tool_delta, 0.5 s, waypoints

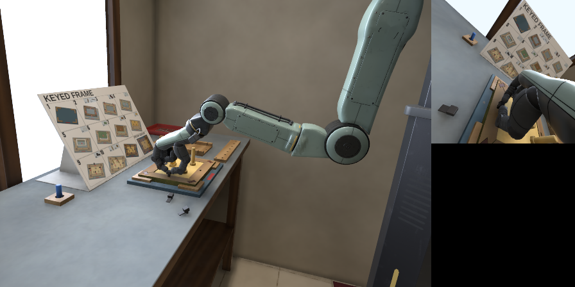R -121 347 833, -3 99 13, -93 -8 37, 1, tips 22 40 128, 24 68 131, 8 53 76, -14 51 68. Base. Camera 374, 2 28 96, 100 -7 0

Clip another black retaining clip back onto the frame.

R499501507500500500499t501506498i501494497m500500500r500500500 B500500500
